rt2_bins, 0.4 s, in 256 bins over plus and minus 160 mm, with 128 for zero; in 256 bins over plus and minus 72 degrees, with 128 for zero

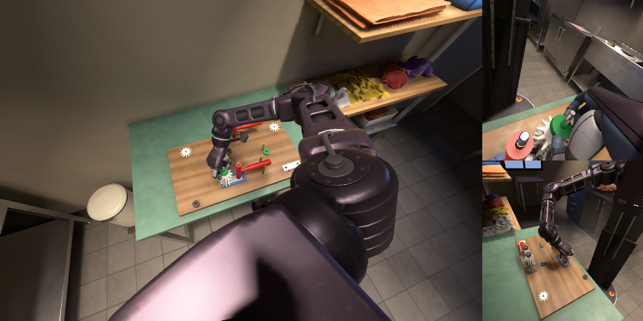R 351 -166 115, -26 -6 -96, -25 97 0, 16, tips 15 19 91, 14 58 92, 5 37 54, -8 35 48, -19 35 44. Base. Head -39 62. Camera 101 -44 711, 37 -30 -88, -64 -77 0

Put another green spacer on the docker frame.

0 127 128 121 127 131 128 251 128 128 128 128 128 128 128 128 128 128 128 128 128 128 128 128 128 128 128 128
